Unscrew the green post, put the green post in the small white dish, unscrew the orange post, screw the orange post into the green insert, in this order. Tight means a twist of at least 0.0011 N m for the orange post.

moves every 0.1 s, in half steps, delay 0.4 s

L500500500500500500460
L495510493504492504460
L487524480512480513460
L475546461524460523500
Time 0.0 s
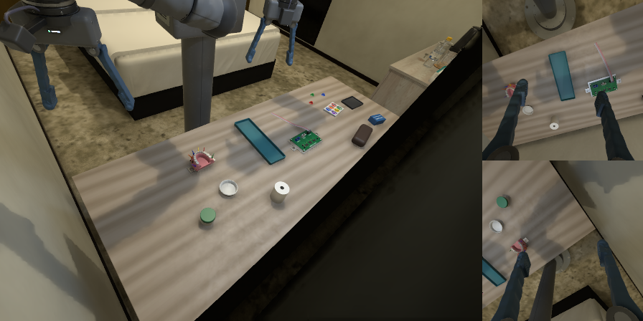C548 R437583348500600500402500480124e493547402 L537584432500600500598500520124e595515491

L462568441536442531460
L452580427544426538460
L445584417547416539460
L442578411543408539460
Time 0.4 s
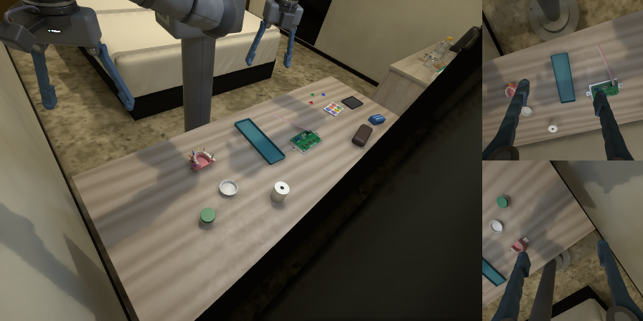C548 R437583348500600500402500480124e493547402 L536586430496600504596503527108e595516490

L440572405537404538460
L439568403526402533470
L439564403515404528500
L441568408499410515500
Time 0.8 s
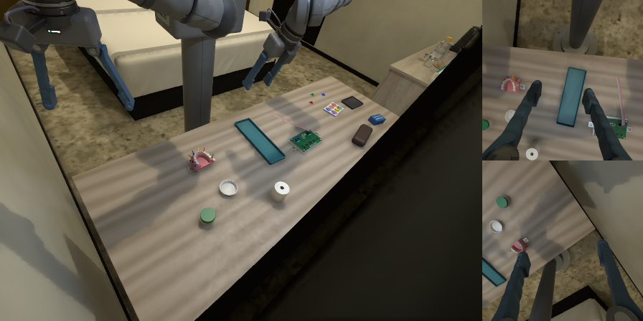C548 R437583348500600500402500480124e493547402 L528599417469593522574509566066e590532477

L444574419486420502500
L448586429473432491500
L452598440464444482500
L458596454463458479500
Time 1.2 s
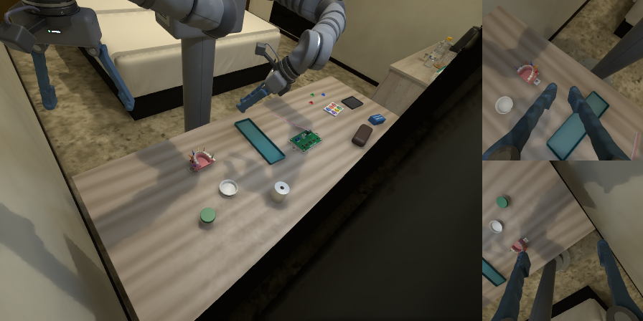C548 R437583348500600500402500480124e493547402 L517610401443582511526505596022e586551472

L465582467467470481500e489546504
L476554481475482488500
L487528491
hold
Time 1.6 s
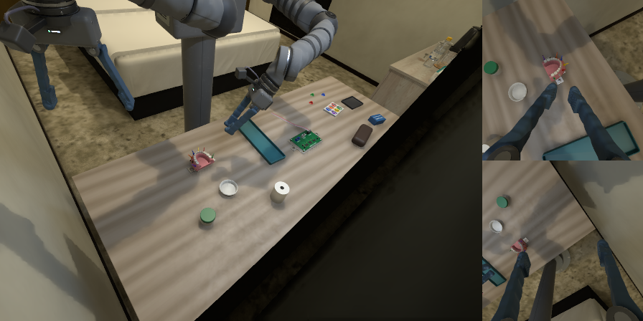C548 R437583348500600500402500480124e493547402 L508629389453585476487521597022e585566474

L498502499496500498500
hold
hold
L497506496485530486492
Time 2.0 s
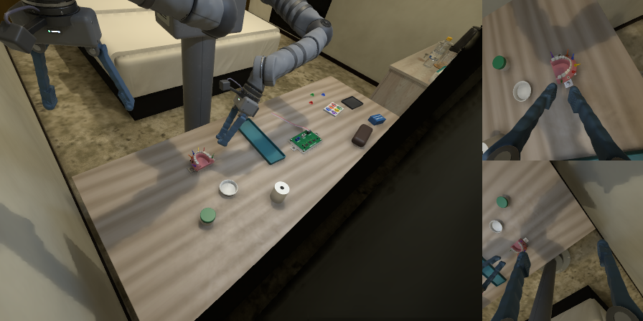C548 R437583348500600500402500480124e493547402 L505635386460584463481532593022e584570474

L494512495471562472500
L491516491459584462500
L491518491456592458500
L494518490456592458500
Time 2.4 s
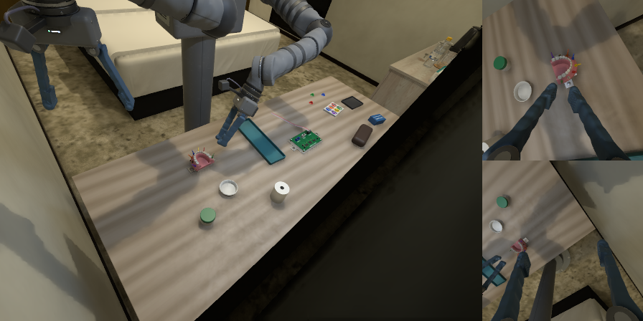C548 R437583348500600500402500480124e493547402 L505636386460584463482533593022e584570474

L494520490456594458500
L492518489454594457500
L491520491454594457500
L493518492455594455500
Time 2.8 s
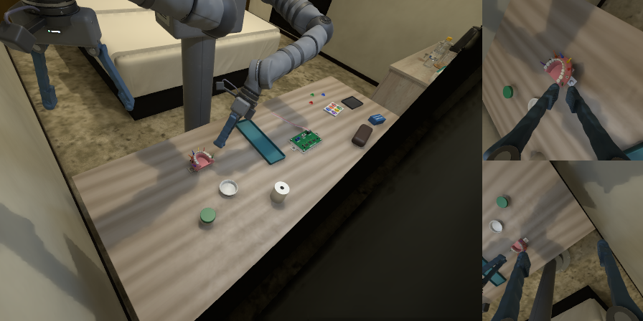C548 R437583348500600500402500480124e493547402 L503639385460584462540553575014e582566471

L491518491457594456500
L491518491457594456500
L494518490458588459500
L495512493470562471500
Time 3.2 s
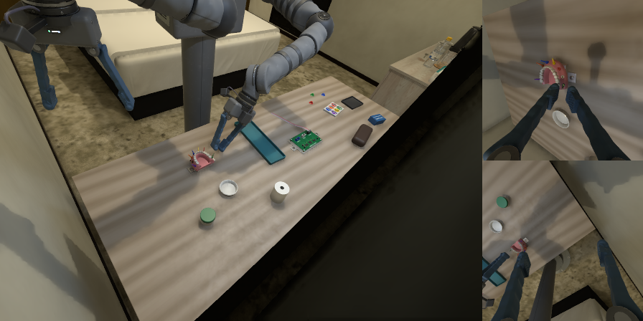C548 R437583348500600500402500480124e493547402 L502642383460584462579552533014e581563469

hold
L500502500494512495500
hold
hold
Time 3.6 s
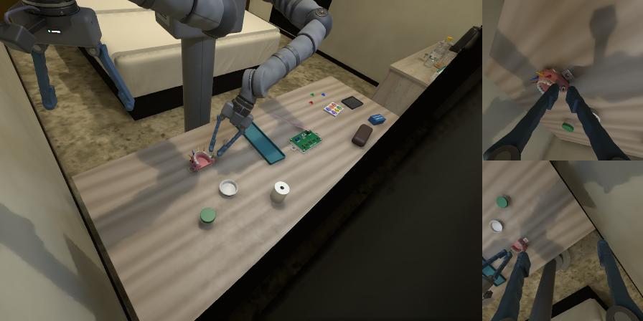C548 R437583348500600500402500480124e493547402 L501645382461584462591529471014e577560466

hold
L497508496502500501494
L494512495
L492514494
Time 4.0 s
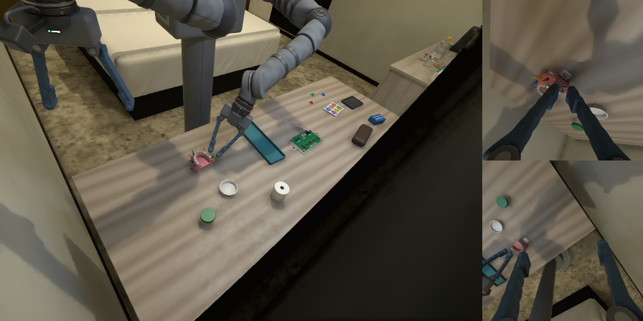C548 R437583348500600500402500480124e493547402 L501645382461584462590526465014e577560466

L494512495
hold
hold
hold
L500500500500500500494
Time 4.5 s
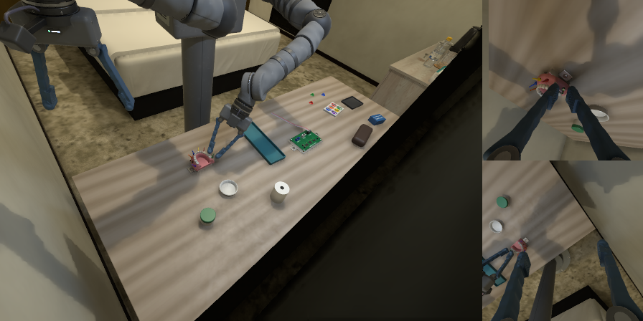C548 R437583348500600500402500480124e493547402 L500647381460584463590527465014e576561465

hold
hold
hold
L500500500509478509500
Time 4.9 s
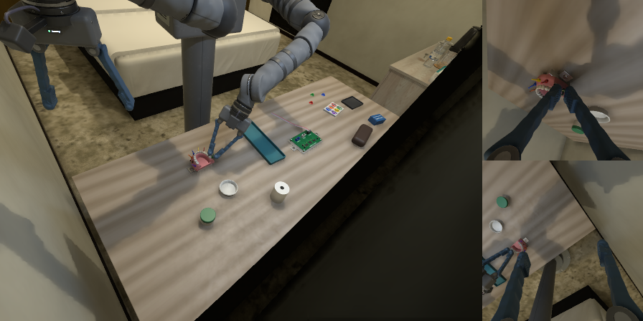C548 R437583348500600500402500480124e493547402 L500647381460584462590527465006e575562465

L500500500527442527500
L500500500542408541500
L500500500553390551500
L500500500554384554500e504540513
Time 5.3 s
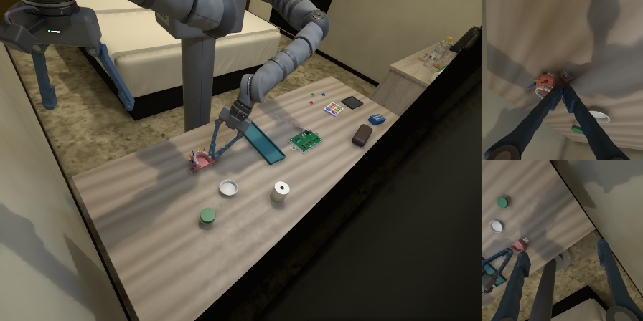C548 R437583348500600500402500480124e493547402 L500648381460584462590527465001e575562465

L499500502556382554500
L499500502556380554500
L500500500556380554500
L500500500556380554500
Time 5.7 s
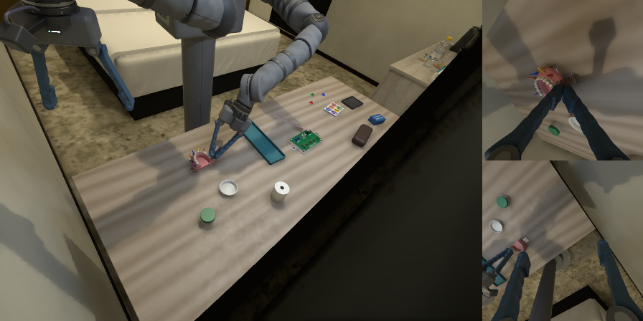C548 R437583348500600500402500480124e493547402 L500648381461584462584549522001e576567466

L500500500556380554500
L500500500556380554500
L500500500556380554500
L500500500556382554500
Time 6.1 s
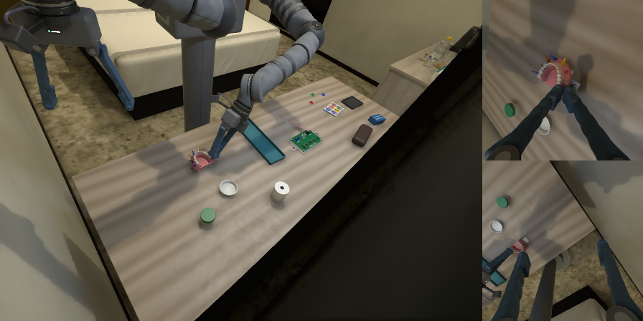C548 R437583348500600500402500480124e493547402 L500648381461584462538552576001e576572468

L500500500556382554500e490554520
L500500500554380554500
L500500500554380554500
L500500500556380554500
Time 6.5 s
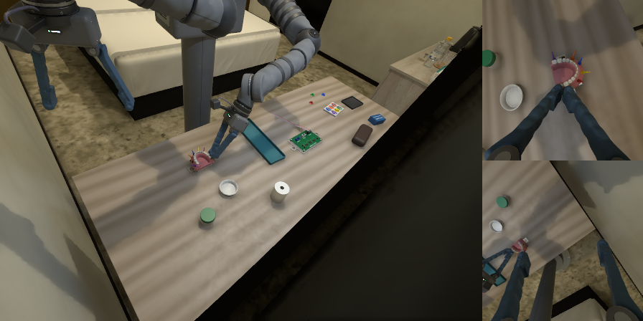C548 R437583348500600500402500480124e493547402 L500647381461584462463523590001e576579470

L500500500556382554500
L498500499556382554500
L498500499556380554500
L498500499556380554500
